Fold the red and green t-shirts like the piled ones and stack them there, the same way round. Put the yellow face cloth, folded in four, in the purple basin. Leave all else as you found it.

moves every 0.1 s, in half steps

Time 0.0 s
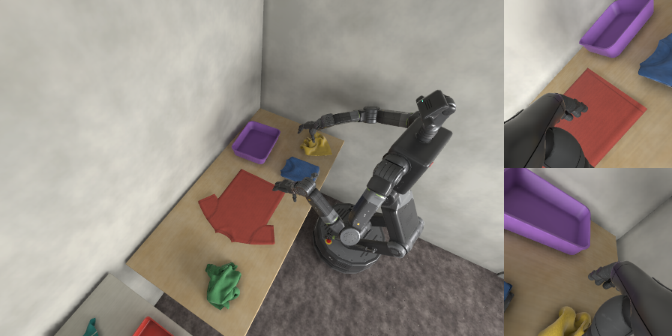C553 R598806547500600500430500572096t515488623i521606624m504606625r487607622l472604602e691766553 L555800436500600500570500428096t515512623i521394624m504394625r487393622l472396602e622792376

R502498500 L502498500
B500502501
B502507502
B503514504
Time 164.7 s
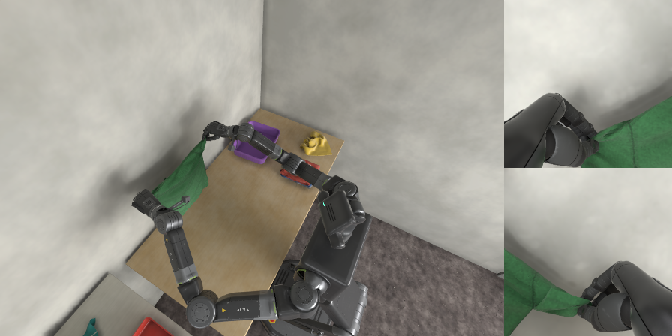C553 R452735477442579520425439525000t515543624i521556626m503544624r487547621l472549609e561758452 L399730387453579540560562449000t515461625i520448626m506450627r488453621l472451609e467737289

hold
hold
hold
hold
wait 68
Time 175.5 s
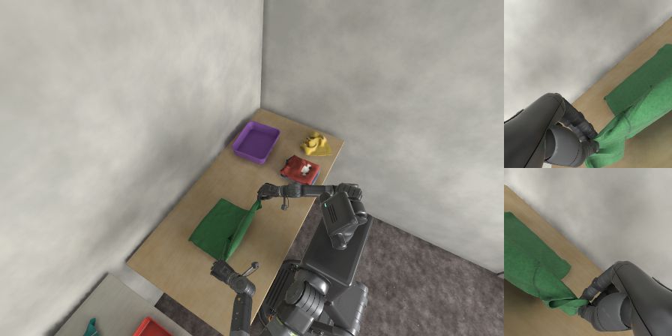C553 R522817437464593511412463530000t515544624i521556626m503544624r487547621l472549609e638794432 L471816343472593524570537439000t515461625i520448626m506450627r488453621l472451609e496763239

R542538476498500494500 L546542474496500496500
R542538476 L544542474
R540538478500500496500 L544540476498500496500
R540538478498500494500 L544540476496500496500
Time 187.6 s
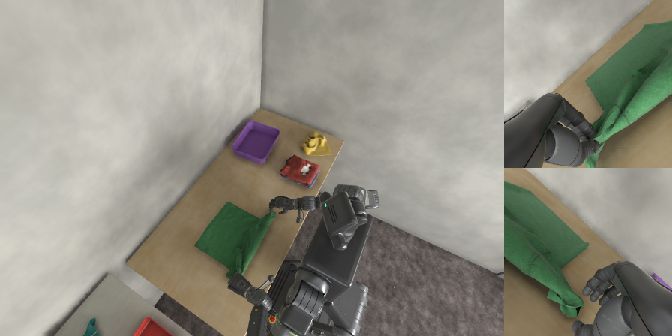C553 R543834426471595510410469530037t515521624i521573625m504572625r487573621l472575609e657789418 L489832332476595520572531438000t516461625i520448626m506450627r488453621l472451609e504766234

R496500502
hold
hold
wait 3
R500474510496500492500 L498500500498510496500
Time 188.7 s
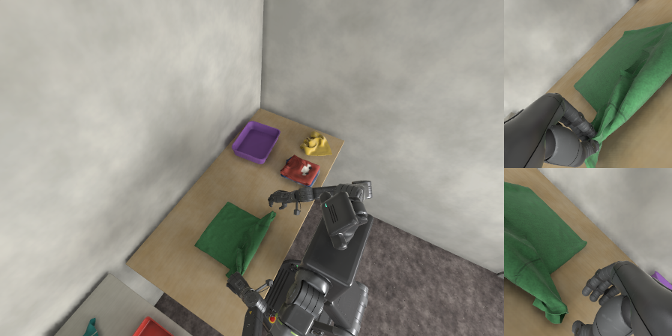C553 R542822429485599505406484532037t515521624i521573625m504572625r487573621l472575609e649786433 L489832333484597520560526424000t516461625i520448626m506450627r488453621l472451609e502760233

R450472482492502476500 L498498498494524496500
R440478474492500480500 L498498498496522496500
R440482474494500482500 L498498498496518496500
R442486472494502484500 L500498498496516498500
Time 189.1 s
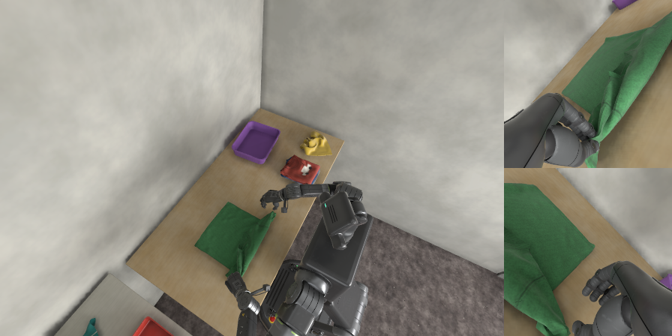C553 R531818424500600499406501533037t515521624i521573625m504572625r487573621l472575609e625795436 L489832332490598519548521415000t516461625i520448626m506450627r488453621l472451609e500755232

R440488472496502486500 L500498498496516498500
R440488470496502486500 L500498500498516498500
R440490470494502484500 L502498500498514498500
R442494468494502484500 L502498500496514498500
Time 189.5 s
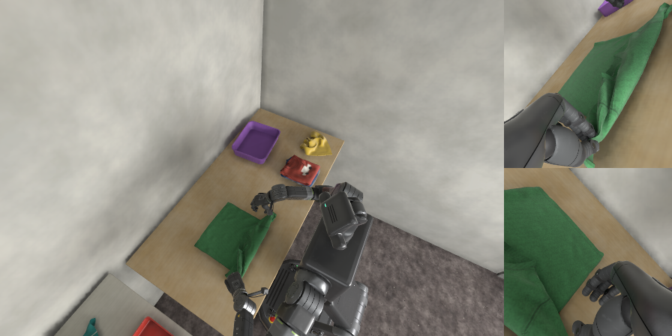C553 R519815417512599495407513534037t515521624i521573625m504572625r487573621l472575609e602800434 L489832331493598518538519409000t516461625i520448626m506450627r488453621l472451609e499752232

R444498466494502486500 L500496500496516498500
R448502464494502486500 L500496500496514498500
R448504462494504488500 L502496500496510498500
R450508464496506488500 L504498502496508498500
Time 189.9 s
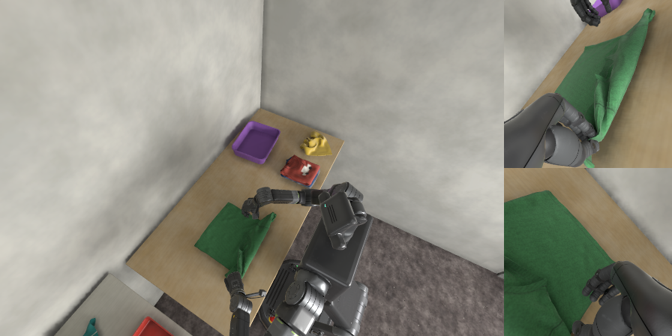C553 R507816409522597491410524535037t515521624i521573625m504572625r487573621l472575609e584800428 L490832331496599515529516406000t516461625i520448626m506450627r488453621l472451609e497750232

R452512462496504488500e438490474 L502498502494508498500
R452516460494504488500e440480488 L504498502494510498500
R452518462494504490500e444470500 L504496502496510500500
R454520462496504490500e444466504 L502496502496508500500
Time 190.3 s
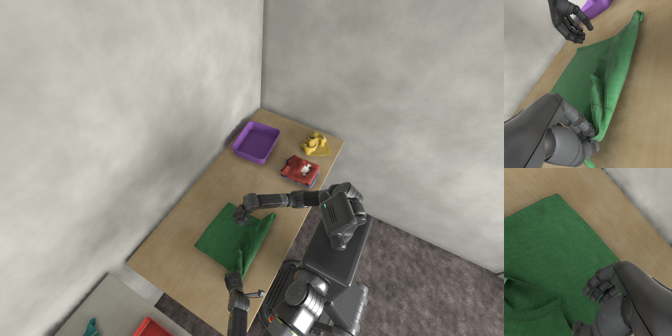C553 R497819401531594486414534537037t515521624i521573625m504572625r487573621l472575609e571796425 L490831331497599512523512403000t516461625i520448626m506450627r488453621l472451609e496749233

R458522460496504490500e446466502 L502498500496508498500
R458524458494504490500e446464496 L502498500496508498500
R462522464496504492500e452466494 L502496500496508500500
R478514478498504496500e470478494
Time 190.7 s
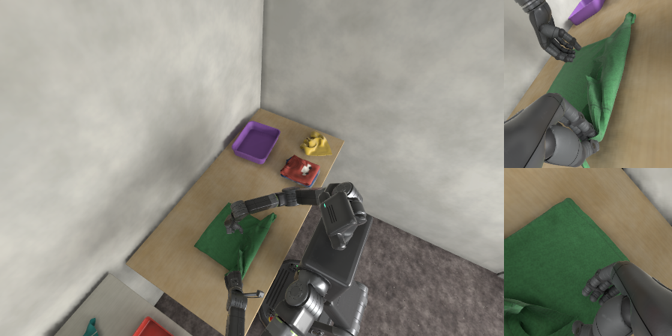C553 R487824392538591483418542538037t515521624i521573625m504572625r487573621l472575609e559788424 L490831331499600509517509402000t516461625i520448626m506450627r488453621l472451609e494748234

R496504494498502498500e492494498
R502498500
hold
hold
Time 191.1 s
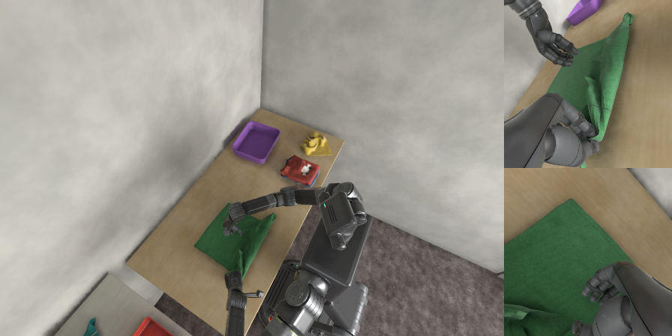C553 R487825391539590481418543539037t515521624i521573625m504572625r487573621l472575609e558787424 L490831331499600509516509402000t516461625i520448626m506450627r488453621l472451609e494748235

hold
L502500500
R504498502 L504500500
hold
hold
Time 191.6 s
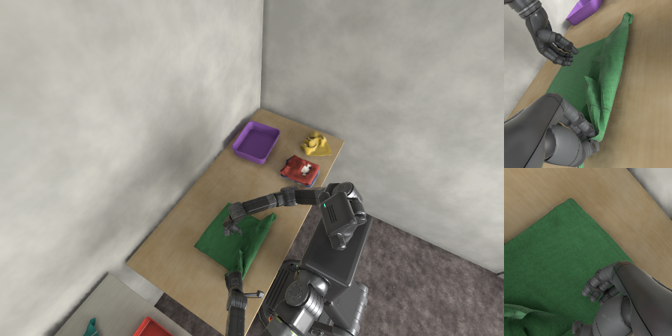C553 R487825391539590482418543539037t515521624i521573625m504572625r487573621l472575609e558787424 L491831331499600509516509402000t516461625i520448626m506450627r488453621l472451609e494748234

hold
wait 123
R502500488500496504500e498494506
R504504474502494506500e496490510
R506506470502492506500
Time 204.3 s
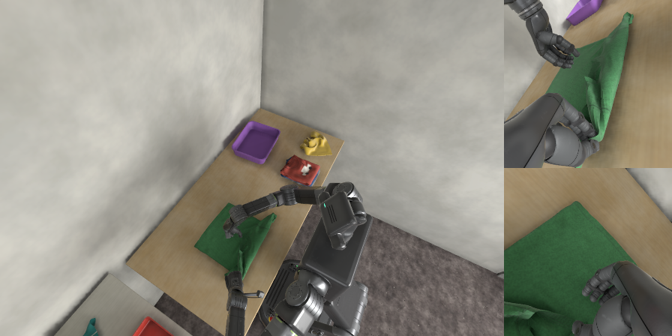C553 R487826387537592484416540536037t515521624i521573625m504572625r487573621l472575609e558786425 L491831331499600509516509402000t516461625i520448626m506450627r488453621l472451609e494748234

R506506472502492506500
R506506472502492506500
R506508472502490506500
R506510472502488508500
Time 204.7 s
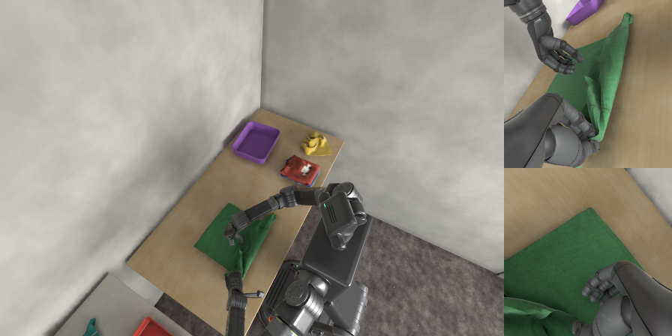C553 R488828381534593488412536531037t515521624i521573625m504572625r487573621l472575609e558788424 L491831331499600509516509402000t516461625i520448626m506450627r488453621l472451609e494748234

R508512474502488508500
R510516480502490508500
R512522488502492506500
R512526496
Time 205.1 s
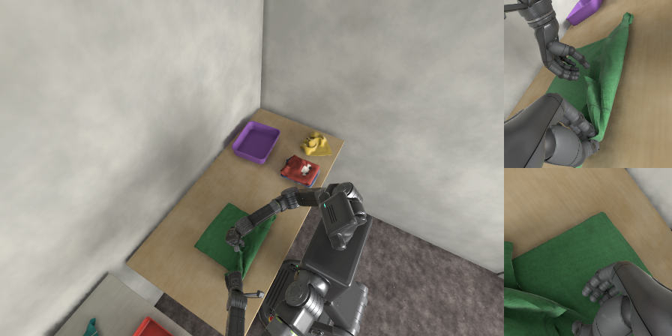C553 R489832378530595492408531525037t515521624i521573625m504572625r487573621l472575609e560790423 L491831331499600509516509402000t516461625i520448626m506450627r488453621l472451609e494748234

R512526500
R516518498
R522508494
R516502496
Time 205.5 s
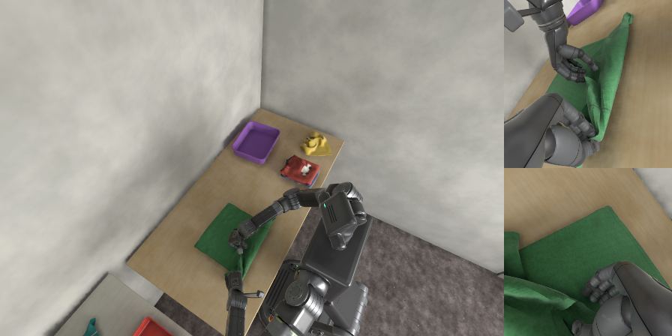C553 R493836376530595492408531525037t515521624i521573625m504572625r487573621l472575609e563792423 L491831331499600509516509402000t516461625i520448626m506450627r488453621l472451609e494748234

R508500500
hold
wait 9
Rt500501500m500499500r500499500l500498500
Rt500505500i500496500m500495500r500496500l500495500
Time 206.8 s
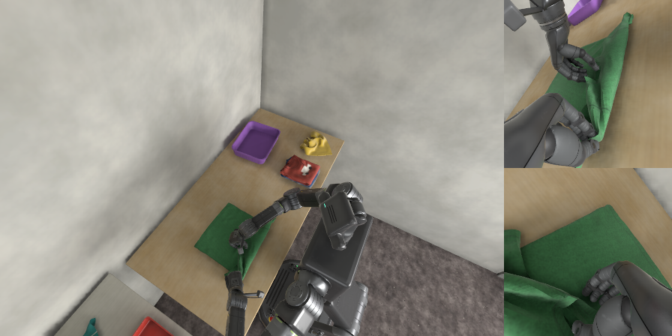C553 R493836376530595492408531525036t515521624i521573625m504572625r487572621l472574609e564793423 L491831331499600509516509402000t516461625i520448626m506450627r488453621l472451609e494748234

Rl500495500
Ri500496500m500495500r500496500l500495500
Rt500504500i500496500m500495500r500496500l500495500
Ri500496500m500495500r500496500l500495500
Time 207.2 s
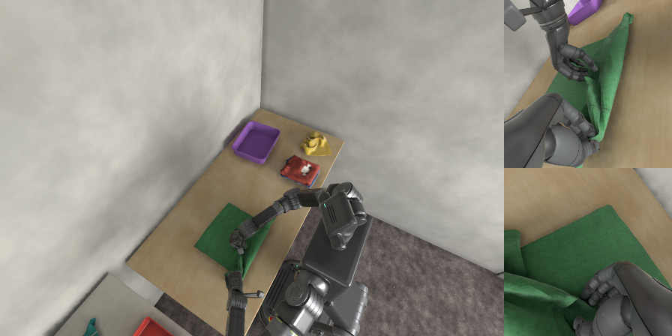C553 R493836376530595492408531525025t515527624i521567625m504565626r487567621l472567609e564793423 L491831331499600509516509402000t516461625i520448626m506450627r488453621l472451609e494748234

Rt500504500i500496500m500495500r500496500l500495500
Rt500504500i500496500m500495500r500496500l500495500
Rt500504500i500496500m500495500r500496500l500495500
Rt500504500i500496500m500494500r500496500l501495500
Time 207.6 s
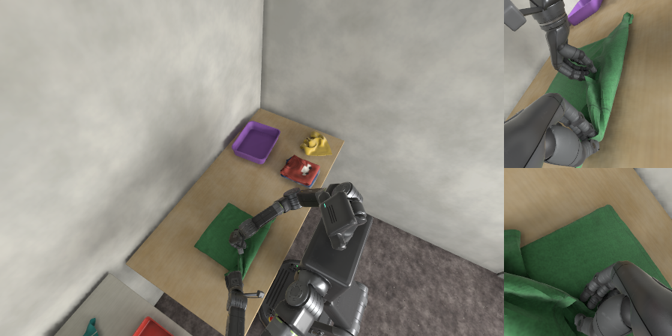C553 R493836376530595492408531525015t515531624i521562625m504559626r487562621l472561609e564793423 L491831331499600509516509402000t516461625i520448626m506450627r488453621l472451609e494748234

Rt500504500i500496500m500494500r500496500l501495500
Rt499504500i500496500m500494500r500496500l500495500
Rt499504500i500496500m500494499r500496500l500495500
Rt500504500i500496500m500494499r500496500l500495500
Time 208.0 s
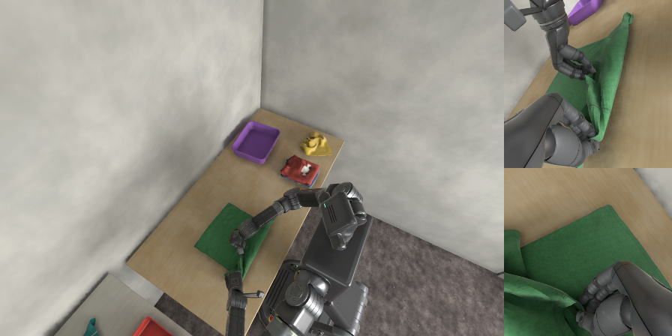C553 R493836376530595492408531525004t515536624i521558625m504552625r487557621l472555609e564793423 L491831331499600509516509402000t516461625i520448626m506450627r488453621l472451609e494748234

Rt500504500i500496500m500495500r500495500l500495500
Rt500504500i500495500m500496500r500495500l500495500
Rt500505500i500495500m500497500r500495500
Rt500506500i500495500r500495500
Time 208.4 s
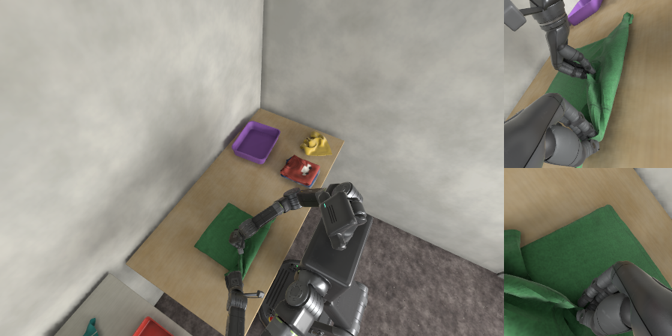C553 R493836376530595492408531525000t515537625i521553626m504549626r487552621l472550609e564793423 L491831331499600509516509402000t516461625i520448626m506450627r488453621l472451609e494748234

Rt500508499i500494499r500495500
Rt500509499i500494498
Rt501512496i499493498m501495498
Rt502525490i498487495m501492496
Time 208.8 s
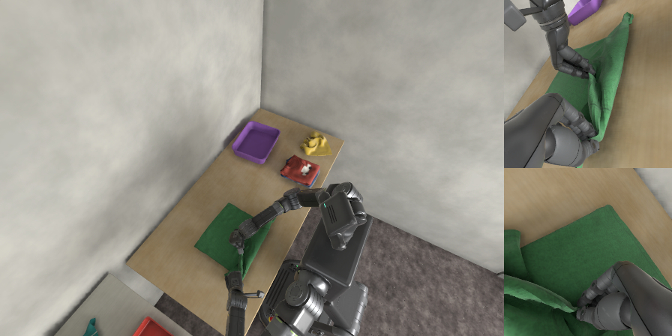C553 R493836376530595492408531525000t515539626i522552626m504548626r487547621l472549609e564793423 L491831331499600509516509402000t516461625i520448626m506450627r488453621l472451609e494748234

Rt504535482i497480491m501490494
Rt504536481i498480491m501490494
Rt505533483
hold
Rt506528485m502494497
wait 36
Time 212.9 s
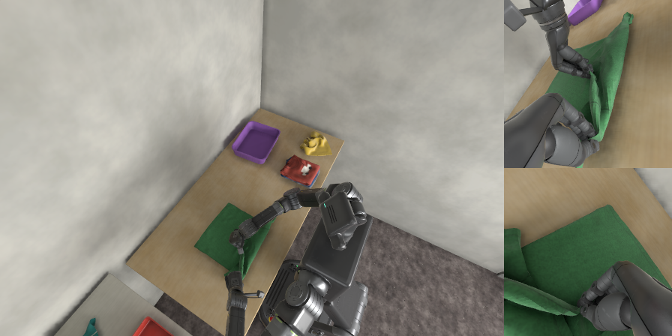C553 R493836376530595492408531525000t513547623i521551626m503544624r487547621l472549609e564793423 L491831331499600509516509402000t516461625i520448626m506450627r488453621l472451609e494748234

R504482500500496500500
R508464498500494500500 L502496502
R514458494500492502500
R518462490500492500500e494490510 L500496500
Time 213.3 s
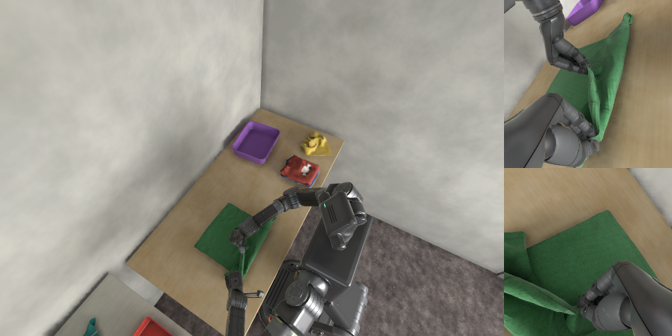C553 R495830376530595493407530522000t513547623i521551626m503544624r487547621l472549609e563791424 L491831331499600509516509402000t516461625i520448626m506450627r488453621l472451609e494748234

R524468488500492498500
R528472486500490498500 L502498500
R532476484500490498500 L504498500
R534480482500492498500 L506498498
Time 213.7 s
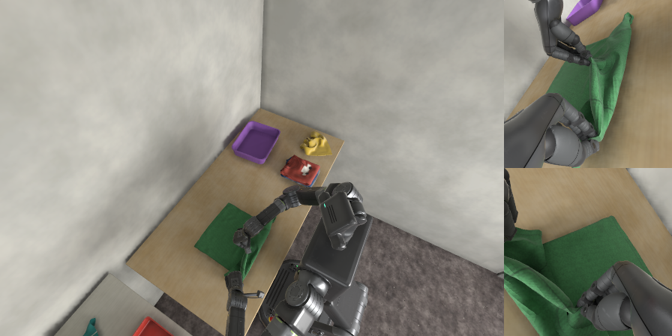C553 R500824372531595495406531516000t513547623i521551626m503544624r487547621l472549609e563790426 L491831330499600509516509402000t516461625i520448626m506450627r488453621l472451609e495747234

R536486480500494498500e496494508 L506498496
R536490480500494498500e492486514 L508498496
R536492482500494496500e494488510 L508498496
R536494480498494496500e494490508 L508498496
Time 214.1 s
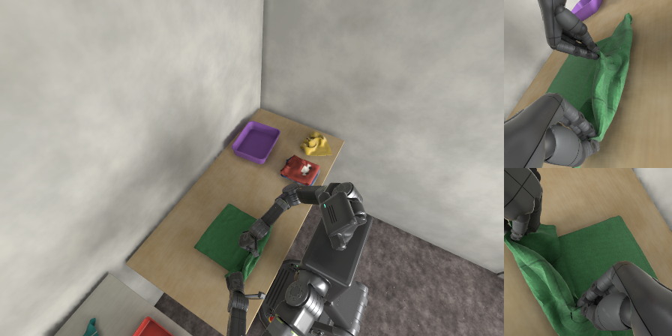C553 R508822368533594497406533511000t513547623i521551626m503544624r487547621l472549609e562789427 L492831329499600509516509402000t516461625i520448626m506450627r488453621l472451609e495747233

R538498480498494496500e494488510 L508498496
R538502480500492496500e498494504 L508500496
R536506480500492498500e504504498 L508500496
R536510480500494498500 L508502496
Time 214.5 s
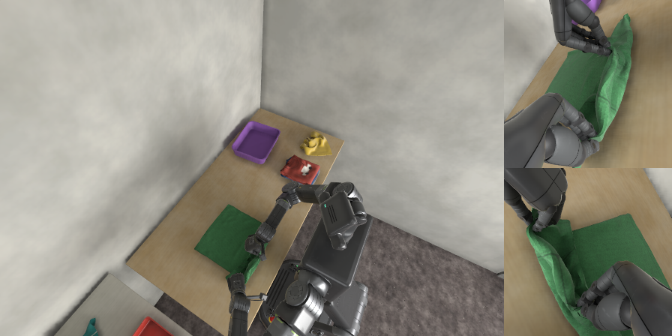C553 R516822363535594498406535506000t513547623i521551626m503544624r487547621l472549609e562788429 L493831328499600509516509402000t516461625i520448626m506450627r488453621l472451609e496746232

R536514482500494496500 L510502496
R534516482498494496500 L510502496
R534518482498494498500 L510504496
R532520484500494498500 L510506496
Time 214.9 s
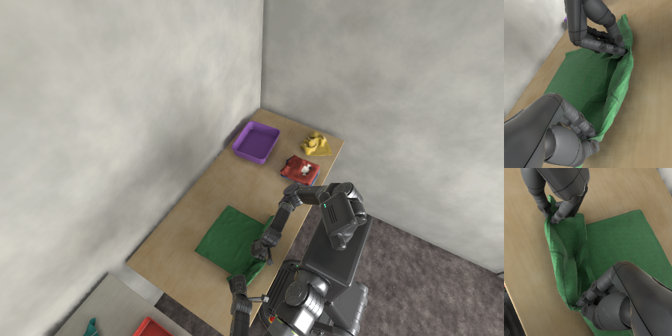C553 R523826359537593499407537502000t513547623i521552626m503544624r487547621l472549609e565791427 L495832327499600509516509402000t516461625i520448626m506450627r488453621l472451609e497746232

R530524484 L510506496
R528526486 L510506496
R526530488 L510508496
R520532490 L508510498
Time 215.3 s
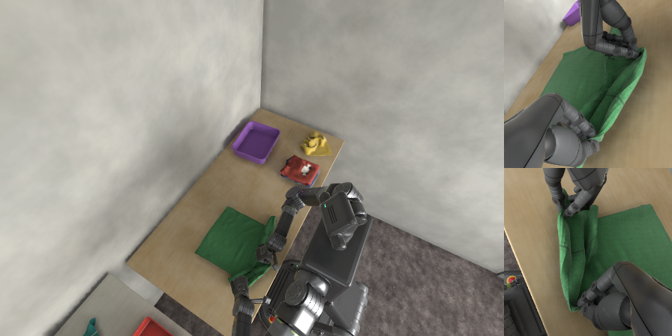C553 R529832355537593500407537501000t513547623i521552626m503545624r487547621l472549609e568794425 L497834325499600509516509402000t516461625i520448626m506450627r488453621l472451609e498747231

R512520496 L504506500
R504506500
hold
hold
hold
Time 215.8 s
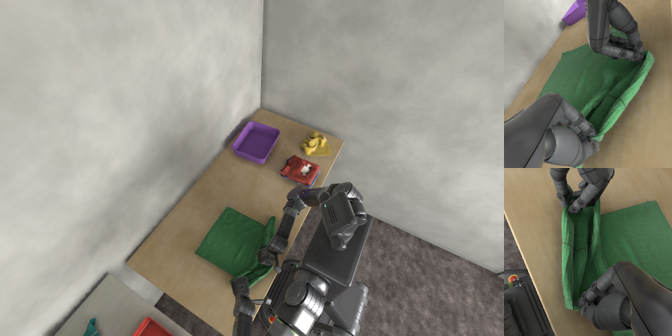C553 R531834354537593500407537501000t513547623i521552626m503545624r487547621l472549609e569795425 L498835325499600509516509402000t516461625i520448626m506450627r488453621l472451609e498747231

hold
L500498502
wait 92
L500498498t502473487i500514493m499507495r499496501l499497500
Lt500493496i501498499m498493498r499486502l498487501
L502500496t499514500i500484500m499485500r499477500l499480501
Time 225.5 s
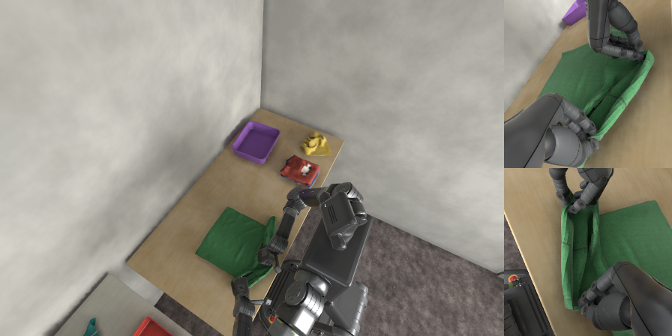C553 R531834354537593500407537501000t513547623i521552626m503545624r487547621l472549609e569795425 L498835325499600509516509402000t516458623i522445626m504447625r487445623l471444610e498747231

L502500496t498521501i499484501m500480501r500481501l500481500
L502498496t499523501i499483499m500486500r501490499l501489499
L502498498t500511500i500491499m500490499r501494499l501493499
L500498498t500503500i500496499l501495499
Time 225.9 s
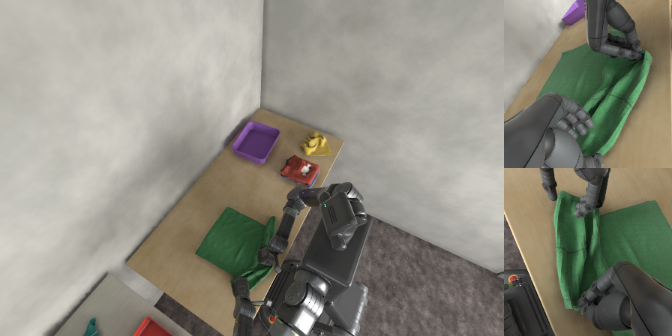C553 R531834354537593500407537501000t513547623i521552626m503545624r487547621l472549609e569795425 L498835324499600509516509402036t515480624i521428625m504429625r487429622l472428609e499746230

L500498498t500499500i500499500
L500500496
L502500498
hold
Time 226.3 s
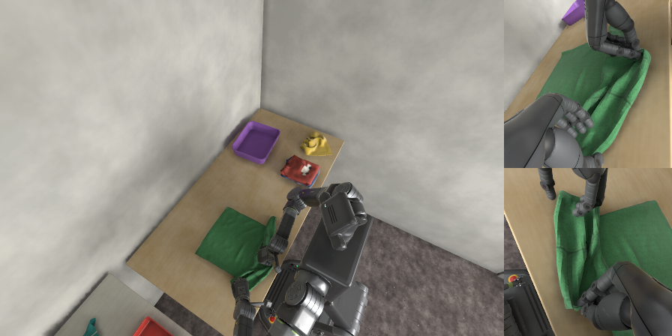C553 R531834354537593500407537501000t513547623i521552626m503545624r487547621l472549609e569795425 L498835323499600509516509402037t515479624i521427625m504427625r487427621l472425609e499746230

hold
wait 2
L496476494t500506500i500494500m500494500r500494500l500494500
L490454488t500512500i500489500m500489500r500488500l500489500
L488444492498498500500i500489500m500489500
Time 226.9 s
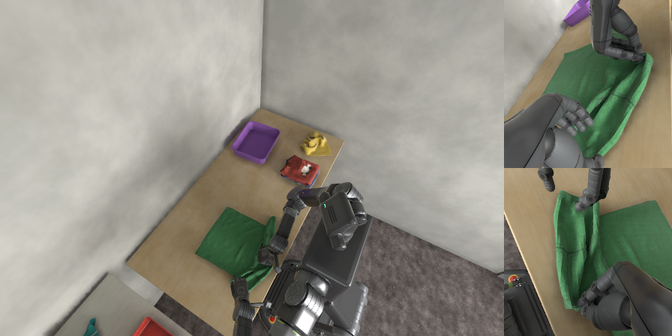C553 R530834354537593500407537501000t513547623i521552626m503545624r487547621l472549609e569795425 L497830321499600509516509402046t515483624i521422625m504422625r487422621l472420609e500742228

L490446502r500493500
L486462522496498500500l500498500
L478478542494496498500
L474488554494494498500
